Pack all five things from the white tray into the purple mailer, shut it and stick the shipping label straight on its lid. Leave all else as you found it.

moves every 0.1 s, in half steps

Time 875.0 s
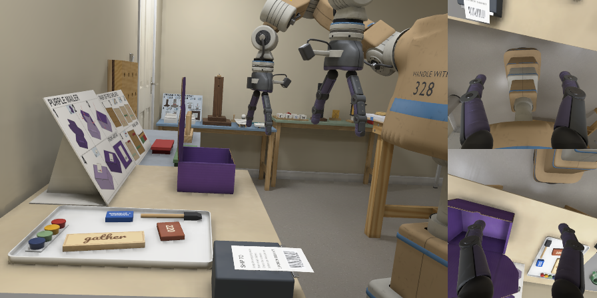C511 R527537516500600500527500404126t500426646i500574647e562443551 L554522428500600500473500596126t500575646i500426647e589444387

R503496498 L503498498
R503496501
R502494503
R501490509499502503500
R499486516498504504500
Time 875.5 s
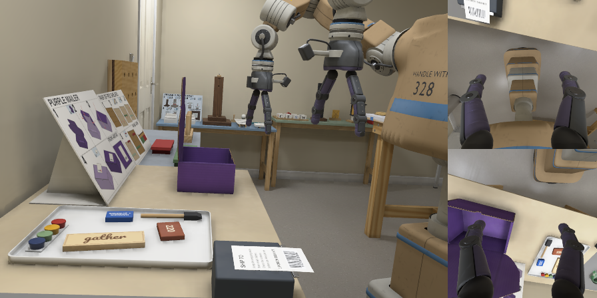C511 R527536517500600500527500404126t500426646i500574647e563443553 L554522428500600500473500596126t500575646i500426647e589444387

R498482521496506505500e518496519
R496478527495508506500e525492522
R499474530493508507500e530496530
R500474532490508507500e534500535
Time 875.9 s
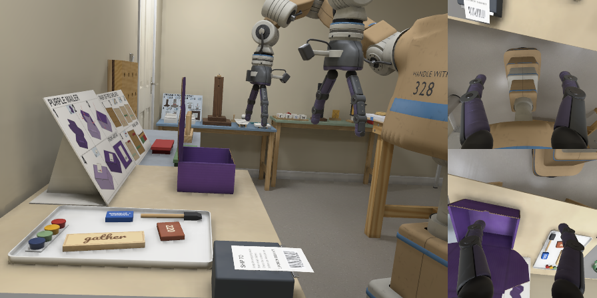C511 R525532523495600495522496402126t500426646i500574647e569442559 L554522428500600500473500596126t500575646i500426647e589444387

R501474533488510508500e538504537
R502474535487510509500e543508541
R507478532484508509500e545516544
R509482523481508508500e545524544
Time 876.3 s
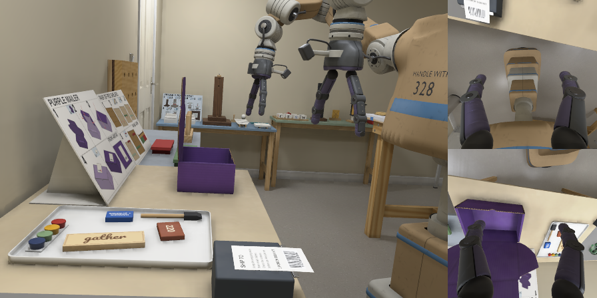C511 R525527530488598485515486402126t500426646i500574647e580444569 L554522428500600500473500596126t500575646i500426647e589444387

R509484516478506507500e542532544
R510488508476502507500e542538544
R512494497472498509500e538550542
R513500487472496509500e530558537
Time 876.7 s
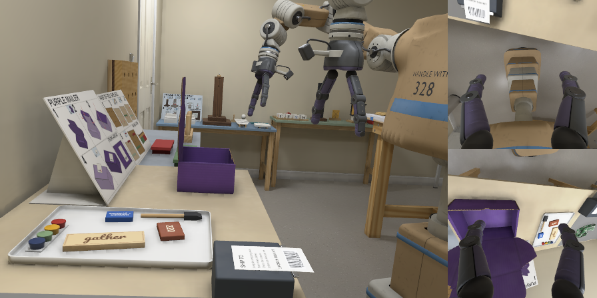C511 R527525532482592466515469406126t500426646i500574647e590453579 L554522428500600500473500596126t500575646i500426647e589444387

R514504474473492506500e519564531
R514510464473486506500e506572523
R516514453475480505500e498572518
R520516440477474506500e484574509
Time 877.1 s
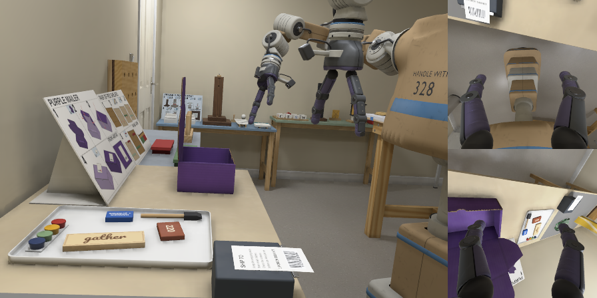C511 R529527524482582446526451417126t500426646i500574647e592468585 L554522428500600500473500596126t500575646i500426647e589444387

R520516430479468505500e468572500
R522512422481462508500
R524508418485458510500e450562483
R526502414488456511500e441552475
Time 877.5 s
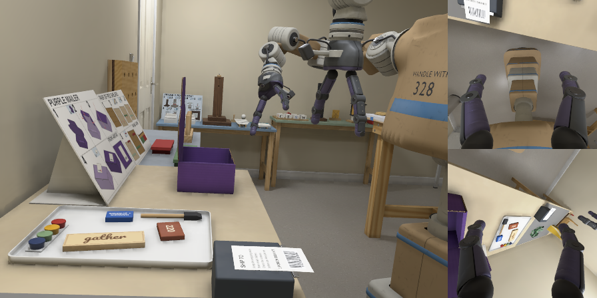C511 R534531507495573431550442436126t500426646i500574647e584483583 L554522428500600500473500596126t500575646i500426647e589444387

R527496416492454513500e438524470
R529494422496452515500e436512464
R530490431501452516500e435500458
R531490440505452518500e436484456
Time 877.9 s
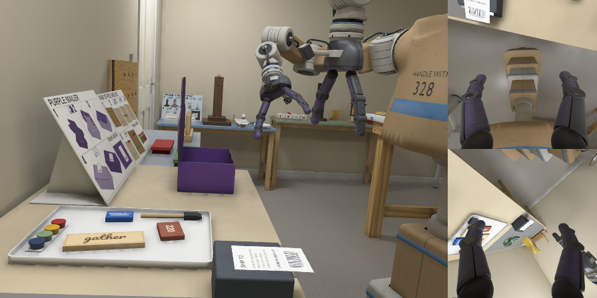C511 R540530489513571431575448460126t500426646i500574647e570486575 L554522428500600500473500596126t500575646i500426647e589444387

R527490450508454519500e442470455
R524490461511456519500e447466454
R521492474514460520500e456460457
R516492484516464520500e465452456
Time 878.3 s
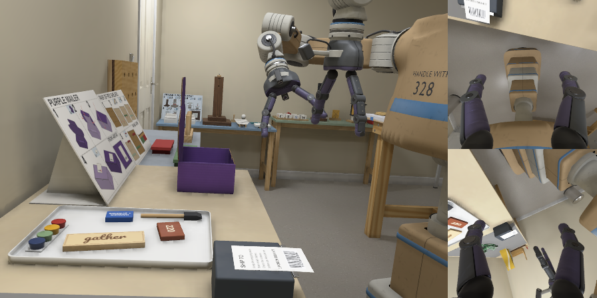C511 R544529482523578441590460483126t500426646i500574647e559478566 L554522428500600500473500596126t500575646i500426647e589444387

R510492493518468519500e472448459
R507492500517472518500e481446462
R503490505519474516500e485448467
R500490510519478516500e488456469
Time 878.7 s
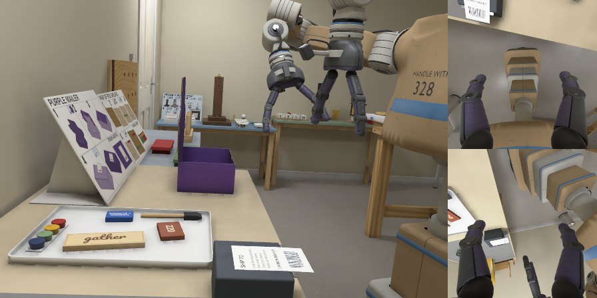C511 R546528482523589460597476503126t500426646i500574647e555467558 L554522428500600500473500596126t500575646i500426647e589444387

R498490511517482515500e494458473
R498490511515486511500e497462478
R498490511511488509500e499470481
R497492509510492508500e500476486
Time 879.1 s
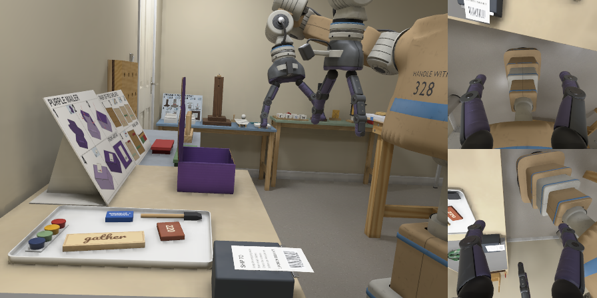C511 R544527485519594472598484513126t500426646i500574647e554459553 L554522428500600500473500596126t500575646i500426647e589444387

R498494508507494507500e501482487
R502494503505496504500
R503496501
hold
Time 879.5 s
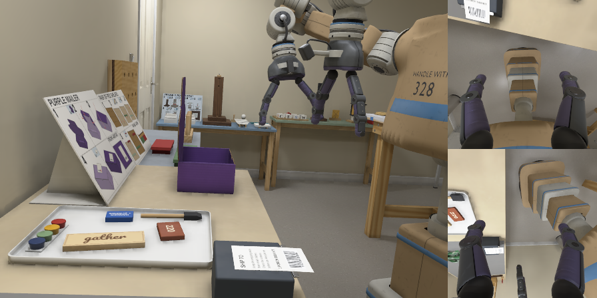C511 R544526486517596477598487515126t500426646i500574647e555456552 L554522428500600500473500596126t500575646i500426647e589444387

hold
hold
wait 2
R505494497
R507494495
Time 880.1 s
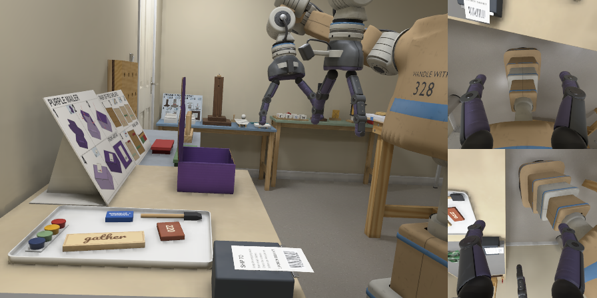C511 R544526486517596477598487515126t500426646i500574647e555456552 L554522428500600500473500596126t500575646i500426647e589444387

hold
hold
hold
R503504498e494518502 L504504499
R503518498e486548497 L504518499e498522501
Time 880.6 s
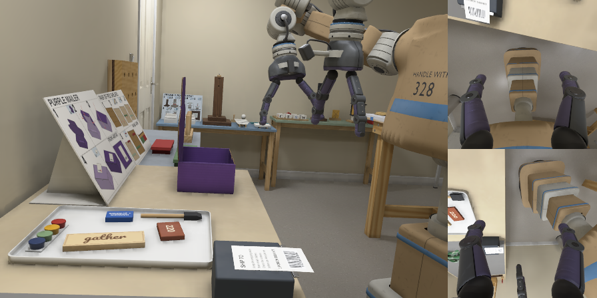C511 R544526486517596477598487515126t500426646i500574647e554457552 L554522428500600500473500596126t500575646i500426647e589444387

R503534501e483570497 L503534498e497536502
R503544501e486570497 L503546498e496546501
R502548499e492558498 L503548498e494548499
R503544498e496548498 L503544498e496546501
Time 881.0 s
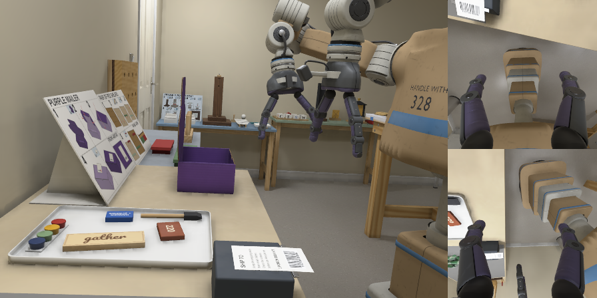C511 R544536486517596477598486515126t500426646i500574647e552472552 L554532428500600500473500596126t500575646i500426647e588454387

R503536498e497540499 L504538499e497542502
R503530498e497536499 L504532499e498538501
R503522498e499532498 L503522498e502532503
R504506499 L503506498
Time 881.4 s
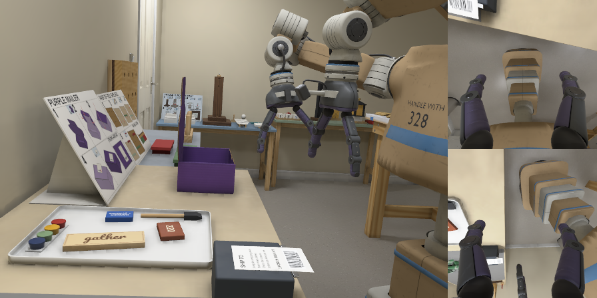C511 R544544486517596477598487515126t500426646i500574647e551480552 L554540428500600500473500596126t500575646i500426647e588462387

hold
hold
R503500498
hold
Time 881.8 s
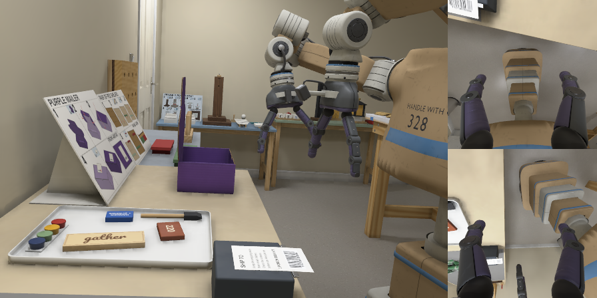C511 R544544486517596477598487515126t500426646i500574647e552480552 L554540428500600500473500596126t500575646i500426647e588462387

B501500499
B504498493
B508496483
B513494473
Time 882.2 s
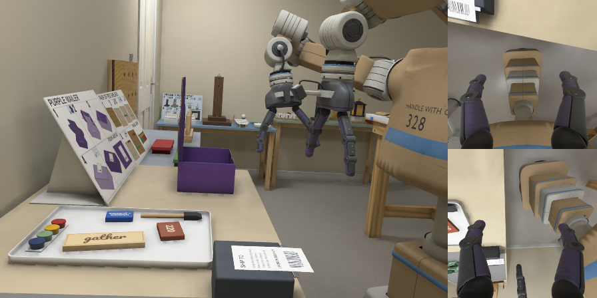C511 R543544488516596476598487513126t500426646i500574647e552480554 L552540431500600500475500597126t500575646i500426647e585462389

B518492463
B522490454
B526488446
B529486440
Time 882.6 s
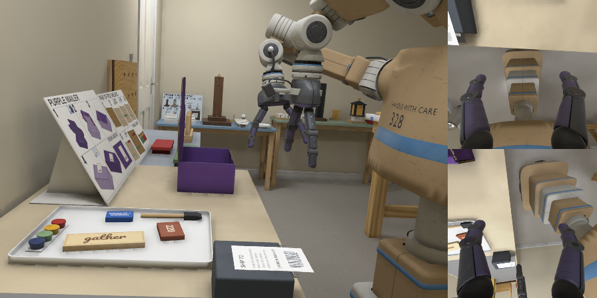C511 R539544503513596474599487499126t500426646i500574647e557480567 L539540445500600500489500599126t500575646i500426647e566462398

B532484434
B535483428
B536482425
B537481422
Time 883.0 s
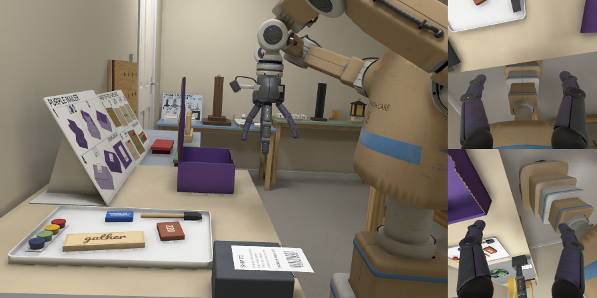C511 R536544527507596472596487477126t500426646i500574647e568480585 L524540470500600500510500599126t500575646i500426647e541462419

B538481422
B538481421
B537481423
B536482425
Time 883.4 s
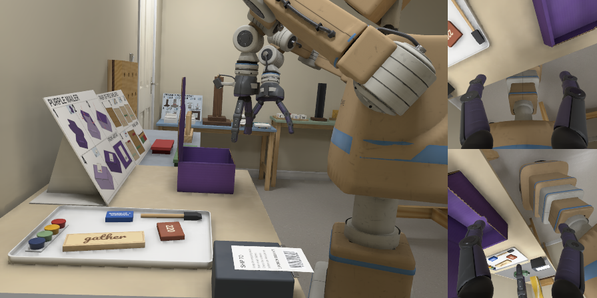C511 R540544554500596471588487455126t500426646i500574647e584480603 L514540501500600500534500594126t500575646i500426647e518462447

B533484432
B530485438
B528486443
B524489451
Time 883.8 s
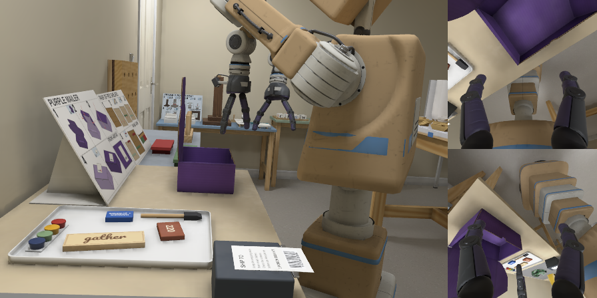C511 R547544574494596472578487439126t500426646i500574647e600480613 L512540528500600499552500586126t500575646i500426647e505462474

B520491459
B515493469
B510495478
B505498489
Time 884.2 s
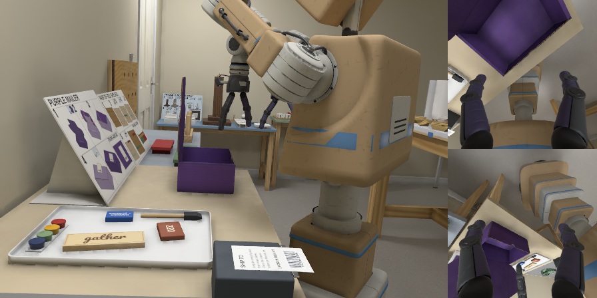C511 R552544584491596473571487431126t500426646i500574647e609480618 L513540541500600499560500580126t500575646i500426647e500462488

hold
hold
hold
hold
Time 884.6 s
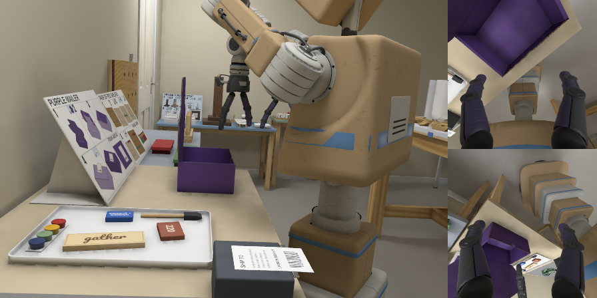C511 R553544584491596473571487431126t500426646i500574647e610480618 L513540542500600500561500580126t500575646i500426647e500462489

R497496499503498501500t500505500i500494500 L483508458501492497500t500495500i500506500e464492469
R493492500506496498500t500512500i500488500e485484493 L464516416499484496500t500488500i500512500e429484432
R491490497506496498500e484478491 L457518398498480494500t500488500i500512500e422492422
R492490498506496498500t500510499i500490499e487480492 L460520399498480494500t500490500i500511500
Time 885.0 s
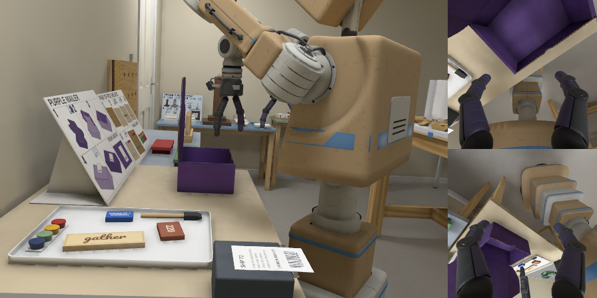C511 R551543585493597475572488432111t500436646i500563647e607477617 L506543528503600500552499585111t500564646i500437647e487459477

R495492503507496500500t500507500i500489500e487482492 L462520402498480494500t500493500i500511500
R495492503507496500500t500506500i500489500e486482490 L461522401498480494500t500495500i500511500
R493492500506496498500t500505500i500488500e483482490 L462520402498480494500t500495500i500511500
R493490500506496498500t500506500i500489500e482480488 L460520403497480495500t500494500i500511500
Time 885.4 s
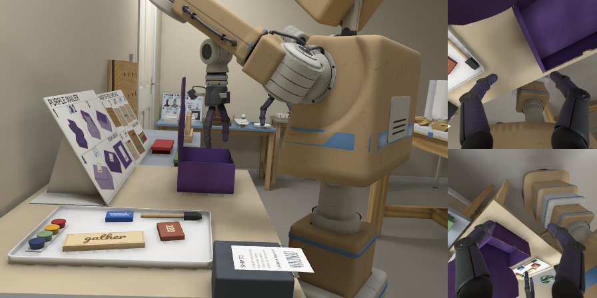C511 R550542586494598479574490433093t500443646i500553647e605473615 L499547509506600500541497591093t500557646i500447647e473464458

R493490500507496500500t500507500i500488500e485480489 L459520402497480495500t500493500i500504500
R494492502507496500500t500508500i500488500e485482489 L459520402497480495500t500492500i500504500e475518400
R492492503506496498500t500508500i500488500e484480487 L459522402497480495500t500492500i500502500e488514397
R494492502506496498500t500508500i500488500e484480487 L459522405498482494500t500501500i500506500e493522398
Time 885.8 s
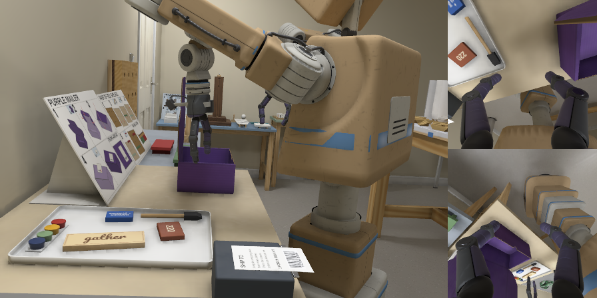C511 R548541587496599484576493435072t500451646i500539647e603468612 L489552488510599500526497597078t500549646i500454647e467468435

R494492502507496500500t500508500i500488500e484482487 L455522407498482494500t500494500i500519498
R492492503507496500500t500508500i500488500e484482487 L453522406497480495500t500498500i500501500
R492492503506496498500t500511500i500489500e483482485 L449524409497480495500
R494492502506496498500t500512500i500494500e484482484 L447526412498480497500
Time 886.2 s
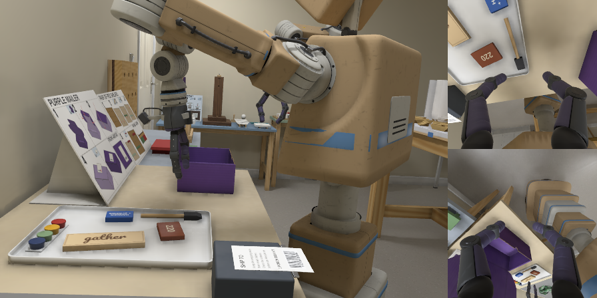C511 R546539588497599489578495438045t500463646i500524647e600464609 L478559465516599502509497600066t500544646i500461647e468477412

R495492503507496500500t500512500i500496500e487482485 L445526416498480497500i500495500
R495492503507496500500t500512500e487482485 L442528416498480497500
R495492503506496498500t500503499i500493498e486482483 L442528419496482498500
R495494503506496498500t500509497i500484494e486484483 L440528420496482498500
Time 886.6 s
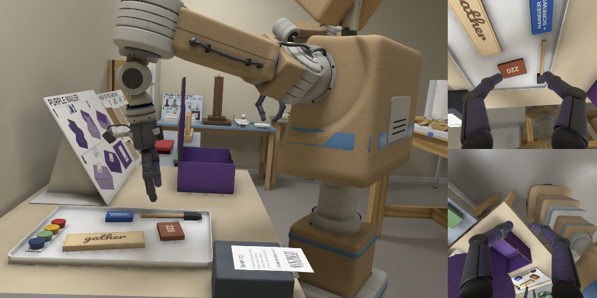C511 R544538589499600494580497440027t500476646i500520647e598460606 L465566447520598504494497600071t500545646i500457647e472487397

R495492503507494500500t500503499i500496499 L437528419496480498500
R495492503507494500500t500509498i500492497e487484485 L437528419496480498500
R496492505506496498500t500500502i500509503e488480482 L437526419496480498500
R496494505504496499500e488484482 L442524423496482498500
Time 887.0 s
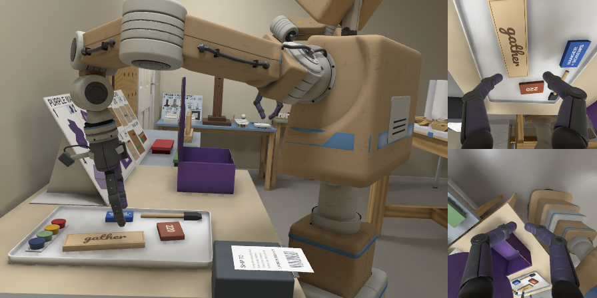C511 R543537590500600498582499443012t500483644i500511644e595456602 L452573429523597506479499598071t500545646i500457647e475490393

R498496504503498501500 L463514453497490499500
R501496502 L487502485
hold
hold
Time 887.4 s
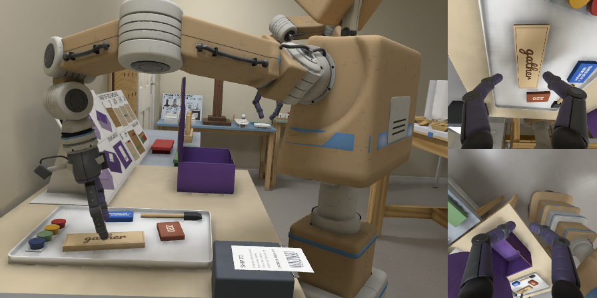C511 R542536590500600500583500444023t500480646i500519646e595455601 L447575423524597507474500597071t500545646i500457647e474491393

hold
hold
R504498502 L501494502
R505500504 L502492503
hold
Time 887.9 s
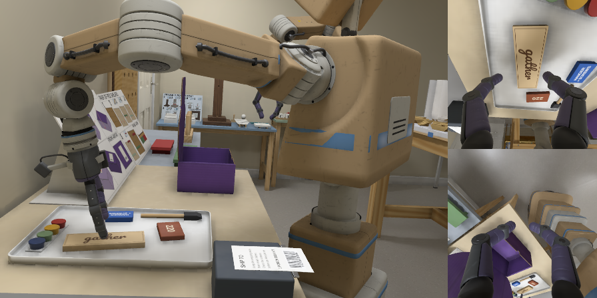C511 R542536590500600500583500444023t500480646i500519646e595455602 L447575423524597506474500597071t500545646i500457647e474490393

hold
L503496501
hold
L502504506
L502526518500502500500
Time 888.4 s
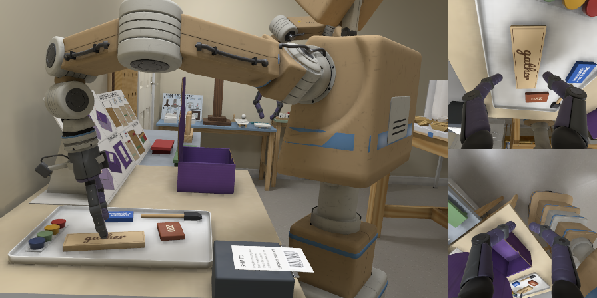C511 R542536590500600500583500444023t500480646i500519646e595456602 L447576425523597506475500597071t500545646i500457647e474490394

L501540523500504500500
L501540516
L503526505
L504510499
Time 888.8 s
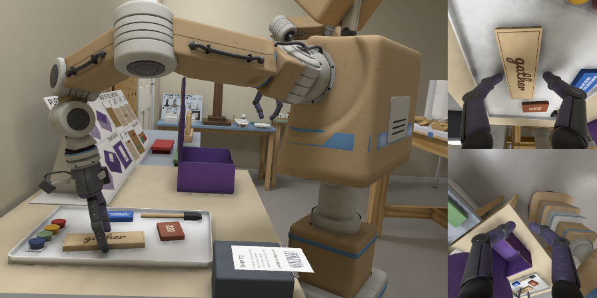C511 R542536590500600500583500444023t500480646i500519646e595456602 L447584427524597505476500597071t500545646i500457647e471492397

L503500501
hold
Lt500496500i500505500
hold
Lt500496499
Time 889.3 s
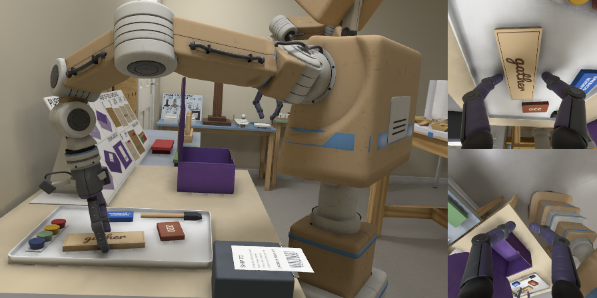C511 R542536590500600500583500444023t500480646i500519646e595456602 L447584427524597506476500597067t500542646i500458646e471492398

Lt500495499i500505500
Lt500495500i500505500
Lt500495500
Lt500495500i500505500
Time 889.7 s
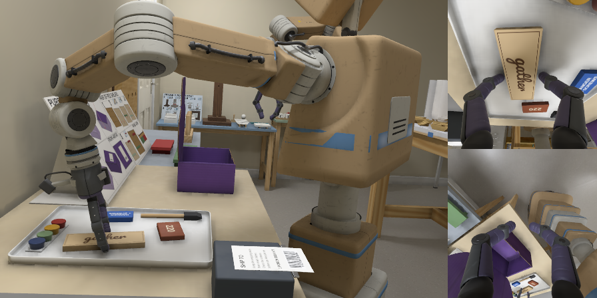C511 R542536590500600500583500444023t500480646i500519646e595456602 L447584427524597506476500597059t500536646i500460646e471492398

Lt500495500i500505500
Lt500495500i500505500
Lt500495500i500500501
Lt500495500i500499500
Lt500496499i500507499
Lt500491498i500517497
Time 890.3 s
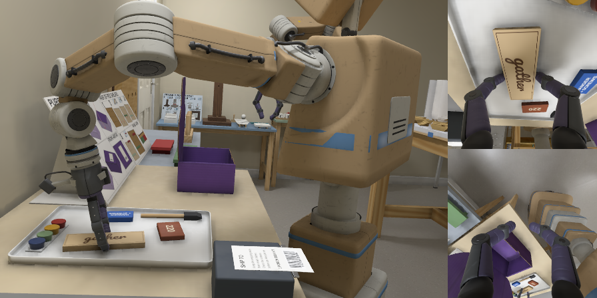C511 R542536590500600500583500444023t500480646i500519646e595456602 L447584428524597506476500597052t500531646i500462646e471492398

Lt500486496i500526494
Li500525495
Lt500484496i500525495
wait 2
L508460504500498500500
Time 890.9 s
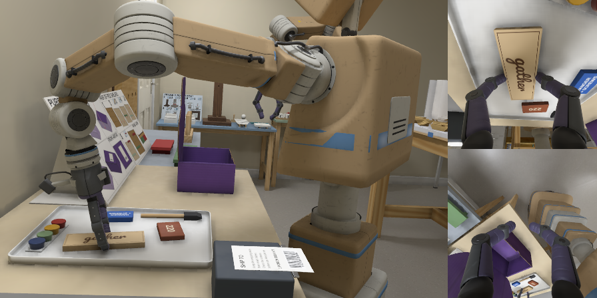C511 R542536590500600500583500444023t500480646i500519646e595456602 L447584427524597506476500597049t500530646i500465646e471492397

L516426516500494500500
L535428544496484498500
L556450571495474496500
L564466582494470495500
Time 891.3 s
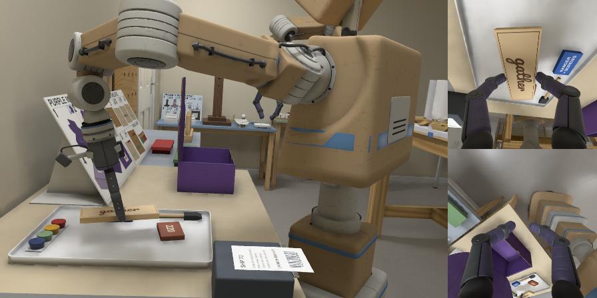C511 R542536590500600500583500444023t500480646i500519646e595456602 L452572434523597506468502595049t500530646i500465646e473489396

L566474586494468495500
L568476589494466495500
L567476587494466495500e481476542
L567478587495466493500e481472550
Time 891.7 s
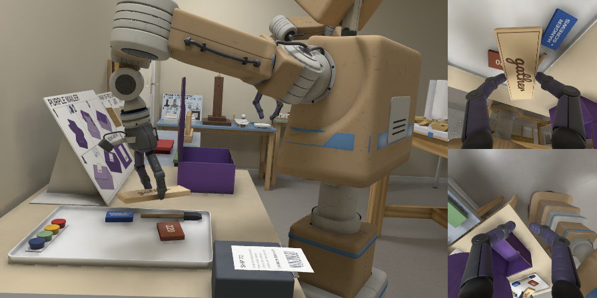C511 R542536590500600500583500444023t500480646i500519646e595456602 L467567455524597507443509582049t500530646i500465646e469485402

L568476589497466495500
L568476589497466495500
L567476587495468493500
L567478587494468495500
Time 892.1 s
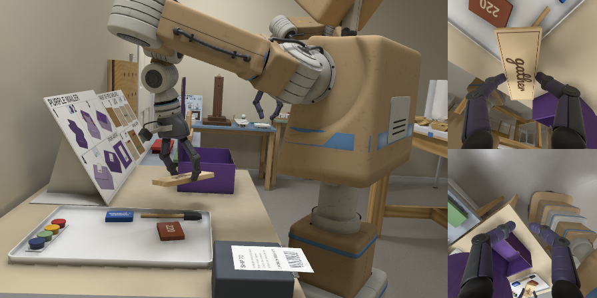C511 R542536590500600500583500444023t500480646i500519646e595455601 L482562475525596509425514565049t500530646i500465646e465480416

L568478589495466496500e490474587
L566478593497464495500e496476593
L556478595498466497500e500482595
L543482602500466500500e506486598
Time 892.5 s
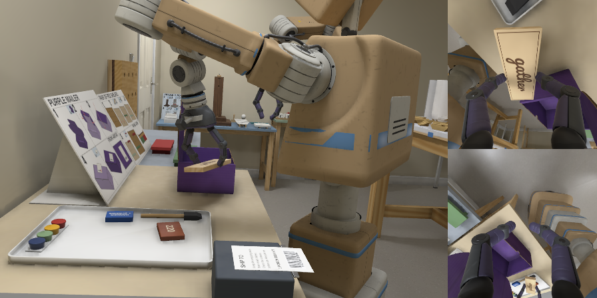C511 R542536591500600500583500444023t500480646i500519646e595455602 L495558495524596511411518543049t500530646i500465646e464474436

L529486606502466503500e515488599
L510490607503470508500
L495492610505470511500
L488494606508472512500
